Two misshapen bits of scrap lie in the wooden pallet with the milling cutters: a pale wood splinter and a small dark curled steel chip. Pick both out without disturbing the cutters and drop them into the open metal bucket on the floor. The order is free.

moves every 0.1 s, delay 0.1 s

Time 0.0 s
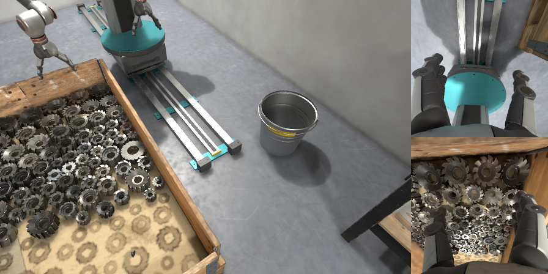C550 R319677502500600500583500555126t500425645i523574647m500574647r477574647e270589565 L412672592500600500417500445126t500576645i523426647m500426647r477426647e421623675

hold
Li500498499r500498499
Li500490495r500490495
Li500486493r500486493
Li500480489r500480489
Li500485491r500485491
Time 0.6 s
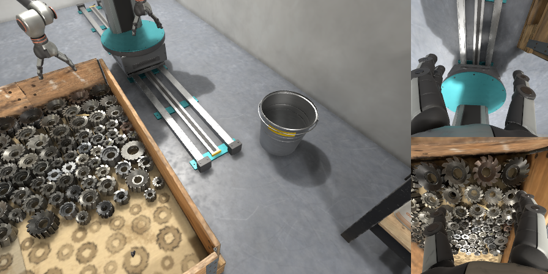C550 R319677502500600500583500555126t500425645i523574647m500574647r477574647e270589565 L412672592500600500417500445126t500576645i523412640m500426647r477412640e421623675

Li500487491r500487491
Li500491493r500491493
hold
Li500497497r500497497
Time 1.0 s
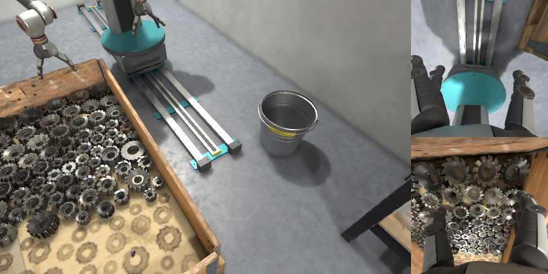C550 R319677502500600500583500555126t500425645i523574647m500574647r477574647e270589565 L412672592500600500417500445126t500576645i523399630m500426647r477399630e421623675

Le505501499
Li500499499r500499499e512501499
Li500497497r500497497
hold
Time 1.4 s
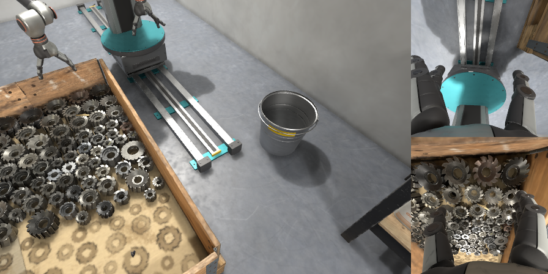C550 R319677502500600500583500555126t500425645i523574647m500574647r477574647e270589565 L412672591500600500417500445126t500576645i523400631m500426647r477400631e424623675

hold
B500500499
B502500495
B505500487
B509500478
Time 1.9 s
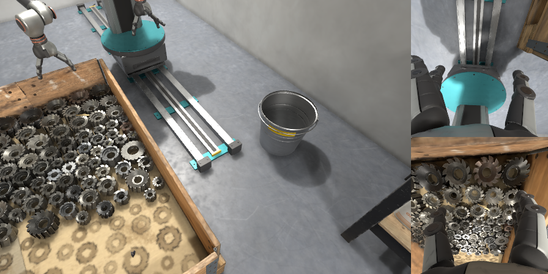C550 R317677502500600500584500554126t500425645i523574647m500574647r477574647e269589566 L412672590500600500416500446126t500576645i523399631m500426647r477399631e424623673

B513500470
B516501463
B519501456
B522501449
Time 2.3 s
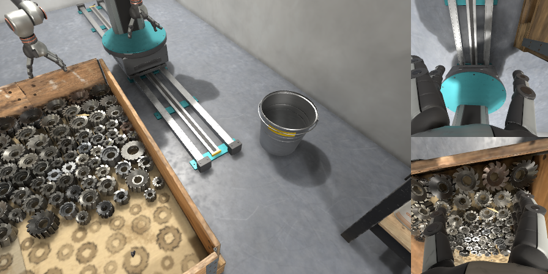C550 R303677503500600500590500544126t500425645i523574647m500574647r477574647e262589572 L407672580500600500410500456126t500576645i523399631m500426647r477399631e429623661

B525503443
B528505437
B530507432
B532509428
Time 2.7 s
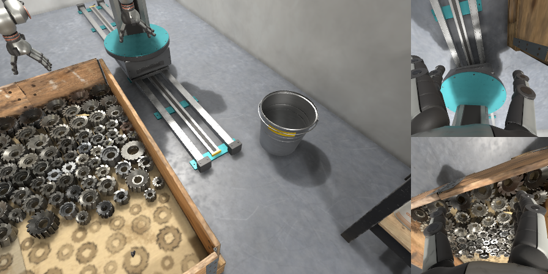C550 R282677509500600500597500526126t500425645i523574647m500574647r477574647e255589585 L398672565500600500403500474126t500576645i523399631m500426647r477399631e435623640

B534511425
B535513422
B535516420
B535519419
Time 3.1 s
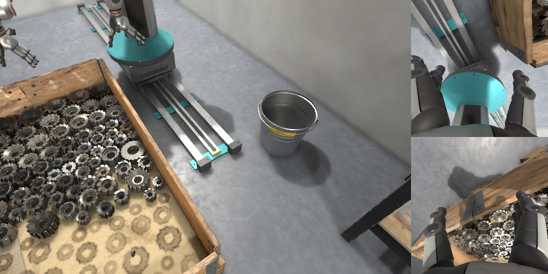C550 R261677523500600500600500503126t500425645i523574647m500574647r477574647e253589603 L387672549500600500400500498126t500576645i523399631m500426647r477399631e441623614

B534521419
B532523420
B529524421
B526524423
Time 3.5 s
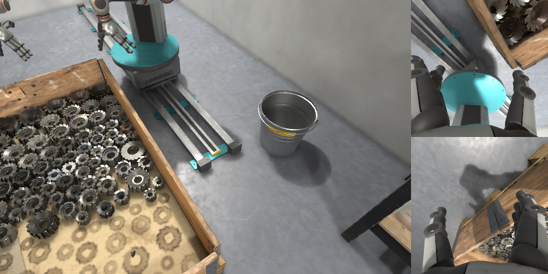C550 R248677541500600500598500481126t500425645i523574647m500574647r477574647e257589618 L378672539500600500402500519126t500576645i523399631m500426647r477399631e444623594

B524524427
B521524431
B518523435
B515522441
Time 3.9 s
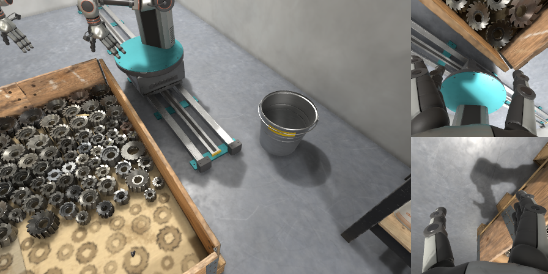C550 R242677566500600500590500457126t500425645i523574647m500574647r477574647e271589641 L367672533500600500410500543126t500576645i523399631m500426647r477399631e444623566

B512520447
B509517453
B507515460
B506512468
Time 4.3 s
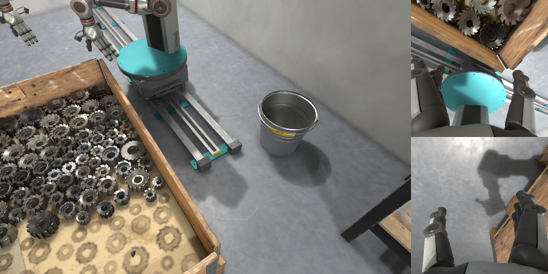C550 R243677584500600500583500444126t500425645i523574647m500574647r477574647e283589653 L362672532500600500417500556126t500576645i523399631m500426647r477399631e443623554

B504509476
B502506484
B501503492
hold
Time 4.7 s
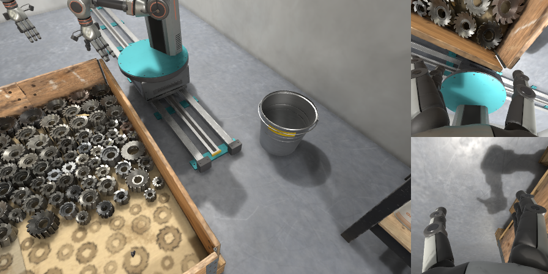C550 R244677590500600500580500440126t500425645i523574647m500574647r477574647e287589657 L360672532500600500420500560126t500576645i523399631m500426647r477399631e442623550

hold
hold
L498499498500502500500
L493498492500505501500
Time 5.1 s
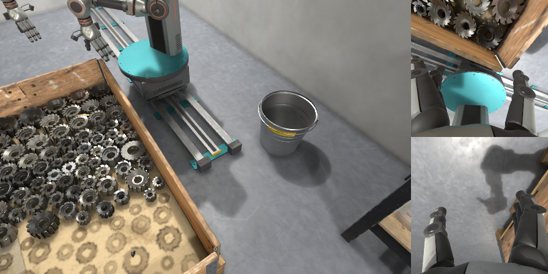C550 R244677590500600500580500440126t500425645i523574647m500574647r477574647e287589658 L360672532500600500421500561126t500576645i523399631m500426647r477399631e442623549

L487495485500509501500e491499477
L482492477500514502500e488498464
L479488470500518502500e484495456
L476484465500521501500e481491450
